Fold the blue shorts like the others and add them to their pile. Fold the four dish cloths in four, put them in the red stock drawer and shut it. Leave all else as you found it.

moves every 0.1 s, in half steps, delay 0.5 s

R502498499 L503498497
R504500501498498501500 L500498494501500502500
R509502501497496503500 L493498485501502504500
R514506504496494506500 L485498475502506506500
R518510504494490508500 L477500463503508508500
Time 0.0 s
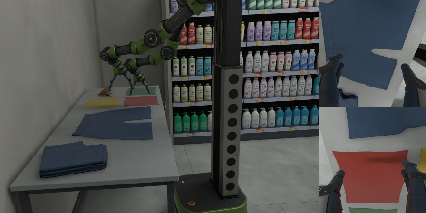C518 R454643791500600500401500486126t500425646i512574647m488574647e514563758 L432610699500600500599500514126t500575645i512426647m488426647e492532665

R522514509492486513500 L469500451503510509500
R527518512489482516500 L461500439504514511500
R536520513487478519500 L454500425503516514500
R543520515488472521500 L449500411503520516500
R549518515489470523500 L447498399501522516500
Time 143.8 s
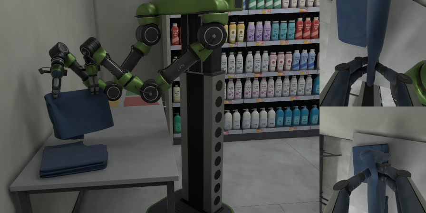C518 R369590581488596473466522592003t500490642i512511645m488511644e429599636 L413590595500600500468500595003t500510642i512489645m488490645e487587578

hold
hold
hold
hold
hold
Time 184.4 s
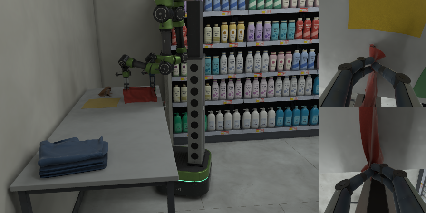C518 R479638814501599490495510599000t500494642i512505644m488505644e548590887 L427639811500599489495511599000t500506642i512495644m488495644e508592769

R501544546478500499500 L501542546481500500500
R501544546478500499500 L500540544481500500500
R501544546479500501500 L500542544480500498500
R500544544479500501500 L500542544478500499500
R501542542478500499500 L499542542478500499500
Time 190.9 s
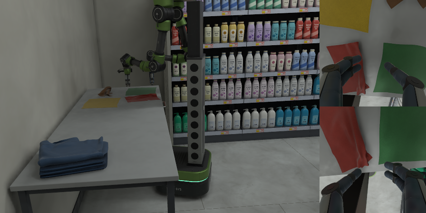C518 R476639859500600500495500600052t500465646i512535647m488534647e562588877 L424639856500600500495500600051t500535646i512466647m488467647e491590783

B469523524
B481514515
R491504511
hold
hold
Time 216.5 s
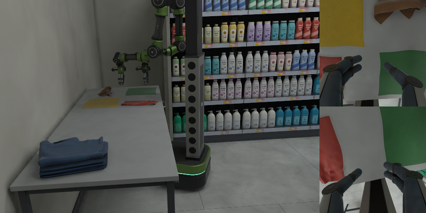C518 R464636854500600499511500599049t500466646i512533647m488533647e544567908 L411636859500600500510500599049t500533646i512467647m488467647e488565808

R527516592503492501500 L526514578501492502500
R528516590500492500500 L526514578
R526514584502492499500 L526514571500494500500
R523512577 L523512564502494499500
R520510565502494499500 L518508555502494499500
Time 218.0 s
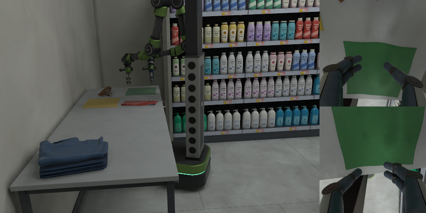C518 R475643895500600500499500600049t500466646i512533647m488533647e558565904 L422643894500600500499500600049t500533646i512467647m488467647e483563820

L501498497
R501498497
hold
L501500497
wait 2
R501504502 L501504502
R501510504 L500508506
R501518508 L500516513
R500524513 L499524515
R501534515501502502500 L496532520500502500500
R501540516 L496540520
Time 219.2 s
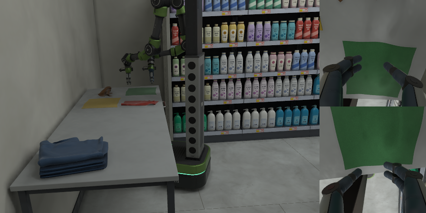C518 R475643895500600500499500600049t500466646i512533647m488533647e558565904 L422643894500600500499500600049t500533646i512467647m488467647e483563820

R503546514500504500500 L496544518501504502500
R501546510 L500546513
R502548506 L500548506
R501548502 L501546504
R502544499 L502544499
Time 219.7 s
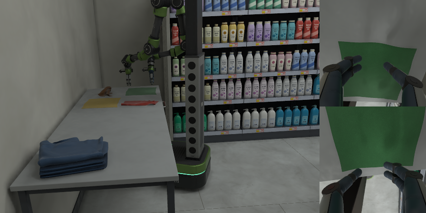C518 R475647897500600500499500600049t500466646i512533647m488533647e556566903 L422648897500600500499500600049t500533646i512467647m488467647e479561825

R502538499 L502538499
R502530499 L501530497
R502524499 L501522497
hold
hold
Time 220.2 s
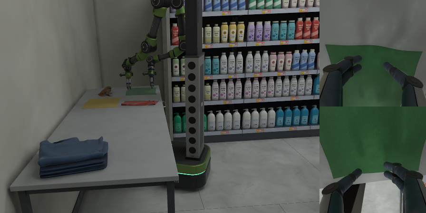C518 R474657899500600500501500600049t500466646i512533647m488533647e552566904 L421657900500600500501500600049t500533646i512467647m488467647e474557831

hold
hold
L502500499
R501502497 L502502499
R501504497 L502504499
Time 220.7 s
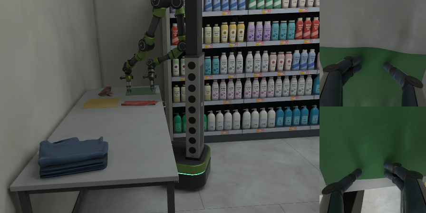C518 R475663899500600500501500600049t500466646i512533647m488533647e550566904 L421663900500600500501500600049t500533646i512467647m488467647e470554834

R499506498 L501506497
R500506500 L501506497
R502506499 L501508497
R502506499 Lt500501500
hold
Rt500499500 L503504497t500502500
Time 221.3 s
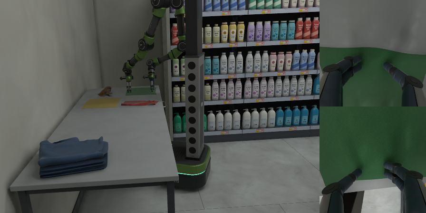C518 R475664899500600500501500600049t500466646i512533647m488533647e549566904 L421664900500600500501500600049t500533646i512467647m488467647e469554835

R502504499
hold
Lt500502500
L503502497i500501500
hold
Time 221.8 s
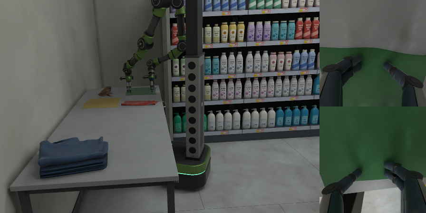C518 R475664899500600500501500600049t500467645i512533647m488533646e549566904 L421664900499600500501500600049t500533646i512467647m488467647e468552836

hold
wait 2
L503504497499500498500m500499500
L503504497497500499500
Rt500498501
Rt500499500 Lt500501500
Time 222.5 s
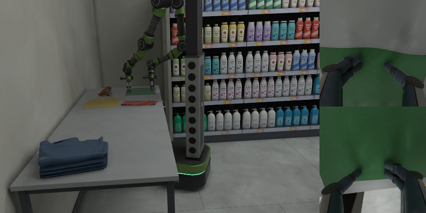C518 R474664899500600500501500600049t500466645i512533646m488533646e549567904 L421664900499600500501500600050t500534645i512467646m488467647e468553836

Rt500506499i500495499m500495499 Lt500494499i500505499m500505499
Rt500513497i500490498m500490498 Lt500487497i500510498m500510498
Rt500517496i500487498m500487498 Lt500482495i500514497m500514497
Rt500517496i500487498m500487498 Lt500482495i500514497m500515497
Rt500509498 L503502497t500490498i500509499m500510499
R502502499t500503500i500495500m500495500 Lt500498501m500504500
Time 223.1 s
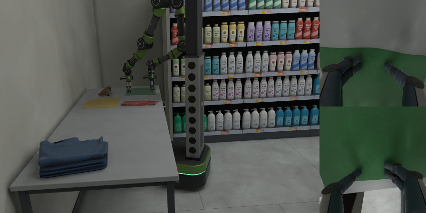C518 R475664899500600500501500600049t500467645i512532646m488533646e549567904 L421664900500600499501501600049t500533645i512468646m488467646e468552837

Rt500485504i500511503m500511503 L502502499t500502503i500500502m500500502
R502498499i500513503m500515503 L501498497t500504503
Ri500515503m500517503 Lt500502502
R502502499t500492502i500512502m500514502 Lt500500501i500500501m500500501
Ri500509501 Li500501501m500501501
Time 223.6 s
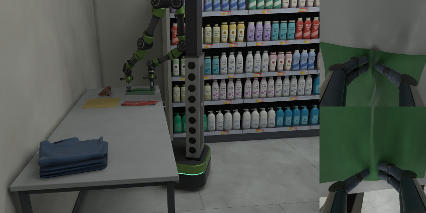C518 R475665899500600500501500600015t500485641i512517644m488518644e549567904 L421665900500600499501501600013t500514641i512483643m488484644e468552837

Rt500496501i500507501 Lt500498500
Rt500495501i500506501
Lt500500501
Ri500504501m500505502
Rm500504502 Lt500501501i500499501m500499501
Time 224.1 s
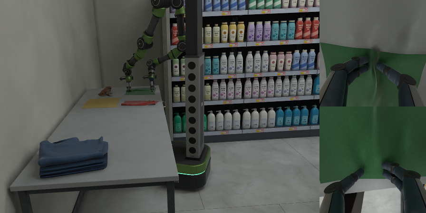C518 R475664899500600500501500600041t500472645i512529646m488531646e549566904 L421664900500600499501501600016t500517644i512483645m488484645e467552837

Ri500503501m500503502
Ri500502501m500502501 Lt500502501
hold
Ri500500501m500502500 Lt500502501i500498501m500498501
R502504499t500499500i500499500m500501500 L504504499t500503501m500497501
Lt500504501i500497501
Lm500497501
Rt500500501i500499499m500500501 Lt500505501i500497501m500497501
Li500497501m500496501
Rt500501500i500498500m500499500 Lt500505501i500497501
R502506499 L503504495i500496501m500496501
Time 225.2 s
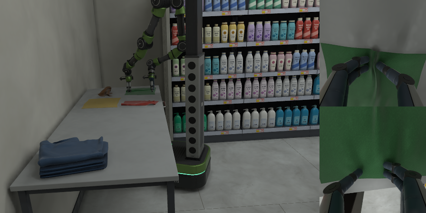C518 R475664899500600501501499600046t500468646i512531647m488531647e549567904 L421664900500600499501501600016t500516645i512483646m488484646e467552837

hold
R502504499t500501500m500498500 L503502495t500504501m500496501
Lt500504502i500497502
Lt500504501i500497501m500497501
Rt500502500m500498500 L505504496t500498500i500502500m500502500
L505506496t500493498i500505499m500506499
Lt500491497i500506498m500507498
L504504494t500493498
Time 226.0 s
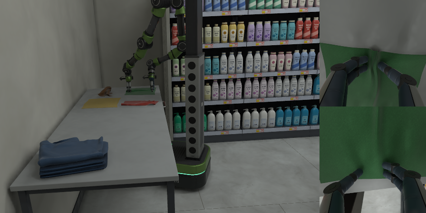C518 R475664899500600500501500600043t500469646i512529647m488530647e549567904 L421664900500600499501501600023t500521645i512481646m488481646e467552837

L503502497t500498500i500502500
Lt500501501i500499501m500500501
L503502497t500503501m500499501
R502506499t500501499 L503504497t500503501
Ri500499499 Lm500499501
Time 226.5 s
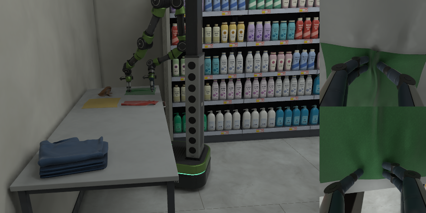C518 R474664899500600500501500600042t500470646i512529647m488529647e549567904 L421664900500600499501501600012t500515644i512485645m488485645e467552837

R502504499 Li500498501
Lt500503501m500498501
Rt500499500
R501504497 L503504497
Rt500499501i500501501 L503502497
hold
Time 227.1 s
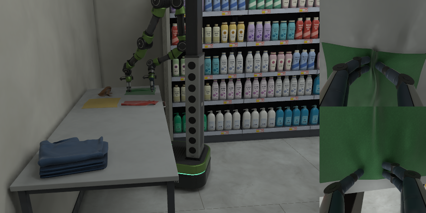C518 R475664899500600501501499600040t500471645i512528646m488528646e549567904 L421664900500600499501501600011t500515644i512486645m488486645e467551837

R502506499t500499501
R502504499
Li500498501
L503504497t500502501
Rt500498500
hold
Rt500498501
Rt500498501
Rm500500501
hold
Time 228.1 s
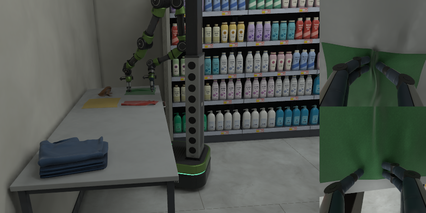C518 R474664899500600500501500600040t500471645i512528646m488528646e549567904 L421664900500600499501501600013t500515644i512486645m488486645e467552837

Ri500501500
hold
L503502497
Rm500501500
hold
L503504497
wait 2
R502504499
hold
Rt500498500
L503502495
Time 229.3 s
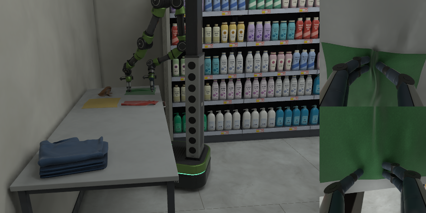C518 R474664899500600500501500600041t500470646i512529646m488529647e549567904 L421664900500600499501501600013t500516644i512485645m488485645e467552837

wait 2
L503504497
hold
Rt500499500
R502506499i500500501
hold
Rm500502501
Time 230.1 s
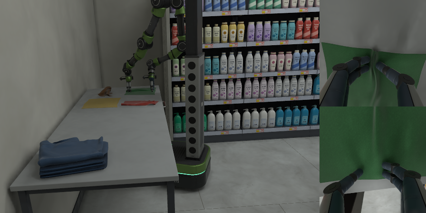C518 R474664899500600500501500600042t500469645i512529646m488528646e549567904 L421664900500600499501501600013t500516644i512485645m488485646e467552837

R503504497t500500501
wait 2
L503502495
hold
Ri500499500
Rm500501500 L503504497
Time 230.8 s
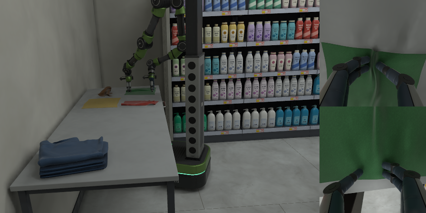C518 R474664899500600500501500600042t500470646i512529647m488529647e549567904 L421664900500600499501501600013t500516644i512485645m488485646e467551837

R502504499t500499500
hold
hold
Ri500499499
R502506499
hold
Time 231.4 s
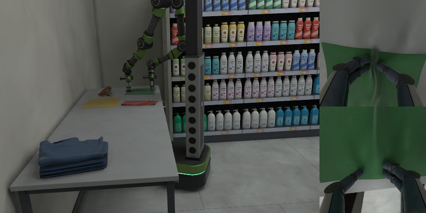C518 R475664899500600500501500600042t500470646i512529647m488529647e549567904 L421664900500600499501501600013t500516644i512485645m488485646e467552837

R502504499t500499500i500501500
hold
L503502497
hold
hold
R502506499 L503504497
Rm500500501
R502504499
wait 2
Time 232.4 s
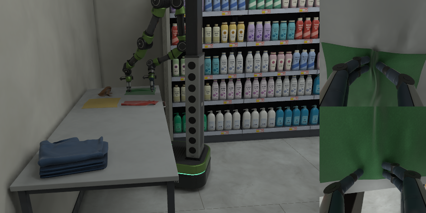C518 R474664899500600500501500600041t500470645i512528646m488529646e549567904 L421664900500600499501501600013t500516644i512485645m488485646e467552837

hold
hold
L503502495
hold
hold
L503504497
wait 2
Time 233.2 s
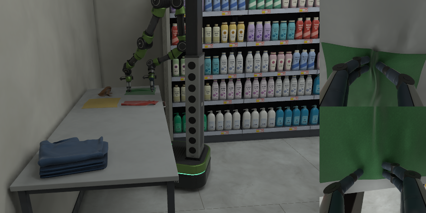C518 R474664899500600500501500600042t500470645i512529646m488529647e549567904 L421664900500600499501501600013t500516644i512485645m488485646e467552837

hold
hold
hold
hold
Rm500501500
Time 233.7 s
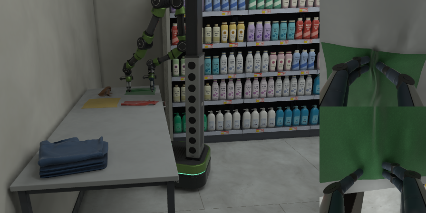C518 R474664899500600500501500600042t500470645i512529646m488529646e549567904 L421664900500600499501501600013t500516644i512485645m488485646e467552837

hold
hold
Rt500500501 L503502497
R502506499
hold
R502504499 L503504497
hold
hold
hold
Rm500500501
hold
hold
R502506499t500499500 L503502495
hold
hold
R502504499 L503504497
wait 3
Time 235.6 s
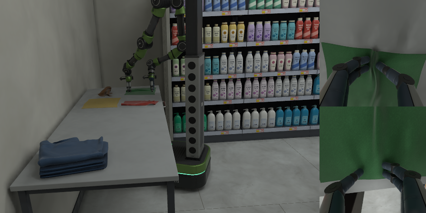C518 R474664899500600500501500600041t500470646i512529646m488529647e549567904 L421664900500600499501501600014t500516644i512485645m488485646e467552837

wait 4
R502506499
hold
R502504499
hold
L503502497
hold
hold
Rt500500499m500500499 L503504497
hold
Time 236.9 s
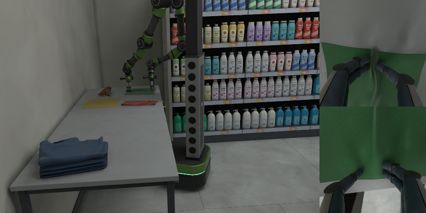C518 R474664899500600500501500600042t500470646i512529646m488529647e549567904 L421664900500600499501501600014t500516644i512485645m488485646e467552837

hold
R502504499
Rm500500501
Rt500500501i500500501
R502506499 L503502495
hold
R502504499
Rm500501501 L503504497
hold
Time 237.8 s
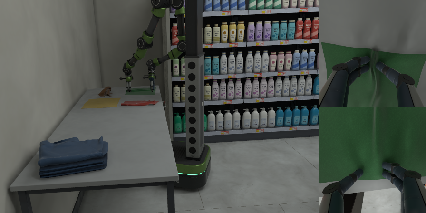C518 R474664899500600500501500600042t500470645i512529646m488529646e549567904 L421664900500600499501501600014t500516644i512485645m488485646e467552837

hold
hold
hold
Rt500501500i500501500
hold
hold
R502504499
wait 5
L503502497
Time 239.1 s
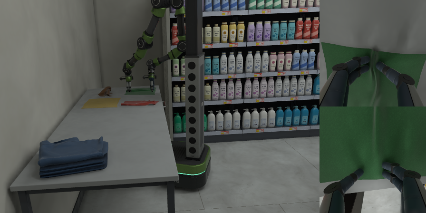C518 R474664899500600500501500600041t500470645i512529647m488529647e549567904 L421664900500600499501501600014t500516644i512485645m488485646e467552837

hold
hold
L503504497
hold
hold
hold
R502506499
Rt500500501
R502504499
Rm500501500
Rt500499500 L503502497
hold
hold
L503504497
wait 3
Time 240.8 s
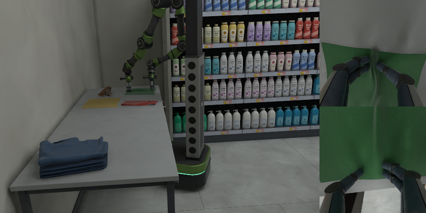C518 R474664899500600500501500600041t500471646i512529647m488529647e549567904 L421664900500600499501501600014t500516644i512485645m488485646e467552837

hold
hold
L503502497
hold
Ri500499500
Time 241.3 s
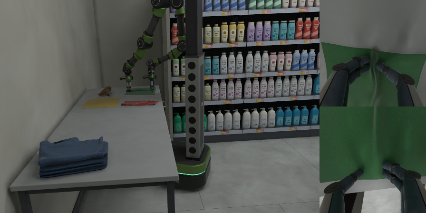C518 R474664899500600500501500600041t500470646i512529646m488529646e549567904 L421664900500600499501501600014t500516644i512485645m488485646e467552837

Rt500499500
L503504497
hold
hold
R502506499
Ri500500501m500501501
R502504499
hold
L503502497
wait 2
